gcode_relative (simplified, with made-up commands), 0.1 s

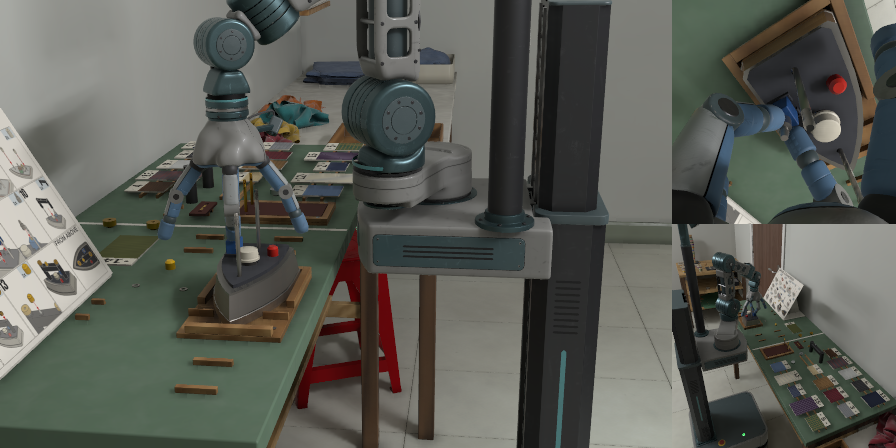R 329 295 102, 0 4 -100, -26 96 3, 7, tips 0 -13 156, 98 0 156, 0 13 156, -97 0 156. Base. Camera -12 1470 493, 15 -94 -31, -99 -15 -2

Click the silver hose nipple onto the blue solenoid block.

G91 G1 X0.0 Y0.0 Z0.0 A0.0 B0.0 C0.0 S7.5
M100 (thumb) 0.0 -4.1 1.0
M100 (middle) 0.0 5.1 2.0
